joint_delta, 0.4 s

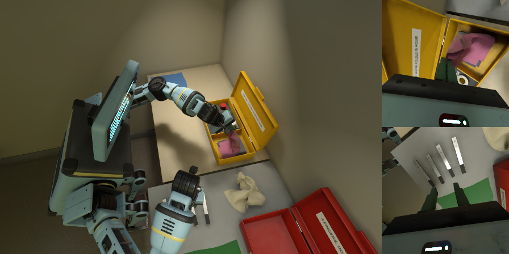R joints 152 64 -85 114 115 -111 -19, 420 -321 1002, -1 1 -100, 96 -27 -1, 40. L joints 144 2 -94 62 72 -77 -26, 714 -14 990, 65 2 -76, -76 -2 -65, 2. Torso joints 270. Base. Camera 399 -551 1793, 12 59 -80, 97 -23 -3

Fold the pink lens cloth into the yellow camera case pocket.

R501499501499501499500500 L479485485459482536488498 T499
